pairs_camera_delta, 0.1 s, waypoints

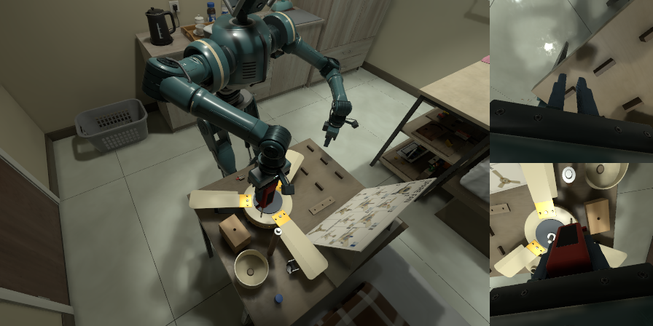R 61 88 668, -4 64 76, -80 43 -41, 42. L 406 -101 1113, -3 63 77, -39 70 -60, 18. Base. Camera 1607, 4 -64 -77

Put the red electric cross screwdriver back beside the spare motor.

R: position x=-97 y=+38 z=+8 rotation rx=-0.1 ry=+0.2 rz=-0.2 grip=-9 | L: position x=+0 y=-1 z=-1 rotation rx=-0.1 ry=+0.5 rz=+0.1 | base forward=+0 left=+0 turn_left=+0.0
